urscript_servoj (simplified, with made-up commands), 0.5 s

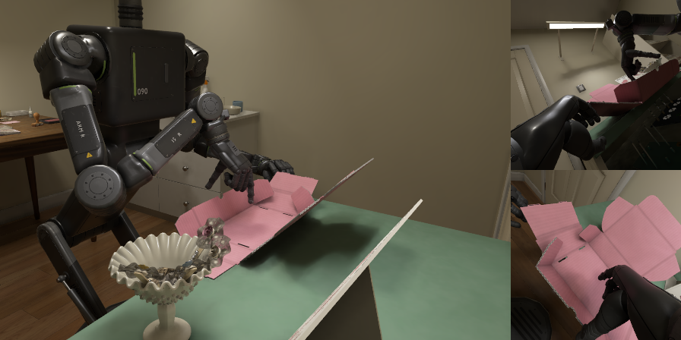R joints 34 14 -52 122 21 -109 47, 347 -16 859, -21 -5 -98, 94 26 -21, 72, tips 15 -12 123, 15 106 124, 6 44 75, -10 40 66, -21 39 60. L joints -22 19 15 97 130 -56 -109, 351 251 797, 65 -56 -51, -38 34 -86, 28, tips 15 -27 124, 20 -69 125, 4 -71 125, -12 -73 122, -28 -75 109. Torso joints 297. Base. Camera 883 -808 1209, -48 83 -29, 86 51 3
right: servoj([0.5984, 0.2499, -0.9121, 2.1301, 0.3590, -1.9059, 0.8202])
right: rq_move(65)
right: set_thumb([0.015, -0.012, 0.123])
right: set_index([0.015, 0.106, 0.124])
right: set_middle([0.006, 0.044, 0.075])
right: set_ring([-0.010, 0.040, 0.066])
right: set_little([-0.021, 0.039, 0.060])
left: servoj([-0.3906, 0.3346, 0.2703, 1.6953, 2.2743, -0.9781, -1.9110])
left: rq_move(180)
left: set_thumb([0.015, -0.027, 0.124])
left: set_index([0.020, -0.069, 0.125])
left: set_middle([0.004, -0.071, 0.125])
left: set_ring([-0.012, -0.073, 0.122])
left: set_little([-0.028, -0.075, 0.109])
set_torso([0.297])
set_base([0.000, 0.000, 0.0000])

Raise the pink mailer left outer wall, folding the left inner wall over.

right: servoj([0.4475, 0.3030, -1.0710, 2.1205, 0.0154, -1.7168, 0.9986])
right: rq_move(66)
right: set_thumb([0.016, -0.012, 0.123])
right: set_ring([-0.010, 0.040, 0.067])
right: set_little([-0.021, 0.038, 0.061])
left: servoj([-0.4018, 0.3320, 0.2644, 1.7201, 2.2872, -0.9386, -1.9182])
left: rq_move(160)
left: set_thumb([0.015, -0.021, 0.124])
left: set_index([0.022, -0.072, 0.125])
left: set_middle([0.004, -0.072, 0.125])
set_base([0.000, 0.000, -0.0001])
